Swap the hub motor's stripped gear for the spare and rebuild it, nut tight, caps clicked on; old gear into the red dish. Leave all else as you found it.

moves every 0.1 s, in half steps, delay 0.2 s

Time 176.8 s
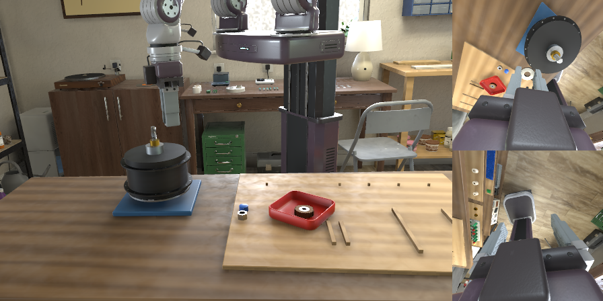C519 R455546573500600500456500590094e475424588 L469553453500600499468501595027e505446485

L461512541
L481518521
L494514508
hold
hold
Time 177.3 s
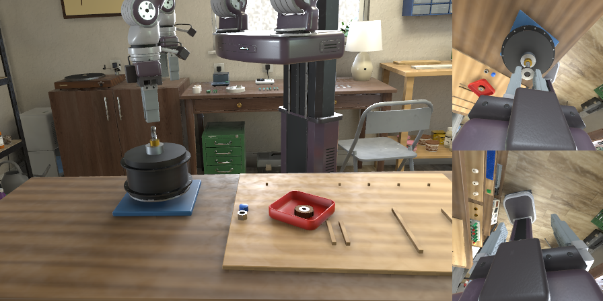C519 R455546573500600500456500590094e475424588 L458555464500600500468500595027e498448491

hold
L501504503
L501510503
L502512501
L502512501
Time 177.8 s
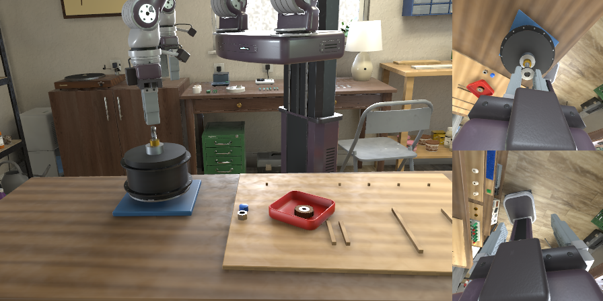C519 R455546573500600500456500590094e475424588 L458556464500600500468500595027e498448491

L503522502
L503532502
L502534501
L502532501
L502520501
